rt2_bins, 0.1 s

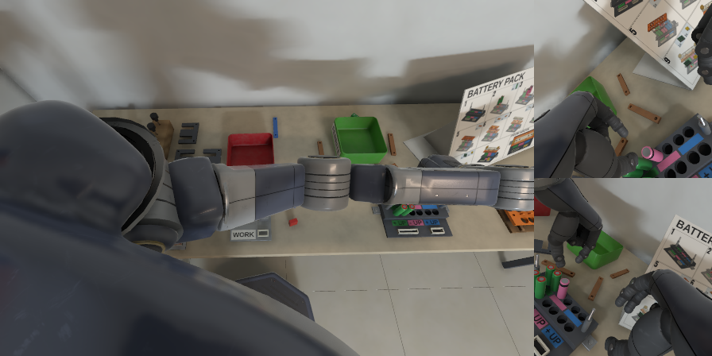R 615 -304 992, -8 33 -94, 55 80 23, 40, tips 15 19 125, 24 74 126, 6 74 125, -10 40 66, -21 39 60. L 564 -162 977, 0 0 -100, -89 -46 0, 12, tips 15 -28 124, 15 -66 126, 7 -44 66, -10 -42 58, -22 -41 52. Base. Head 34 60. Camera 90 34 1526, 41 27 -87, 55 -83 0

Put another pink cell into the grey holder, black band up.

0 128 128 128 128 128 128 150 128 128 128 128 128 128 128 128 128 128 128 128 128 128 128 130 140 138 128 128 130 222 128 128 128 128 128 127 128 128 128 128 128 127 129 129 128 128 128 128 128 128
